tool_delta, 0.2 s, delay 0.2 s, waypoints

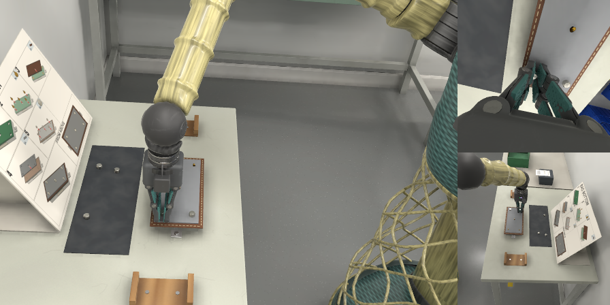R -72 869 854, -1 100 -1, 100 1 2, 8. Base. Camera 918, 5 63 77, 100 -9 0

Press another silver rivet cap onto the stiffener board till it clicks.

R500500503500501500493 B500500500
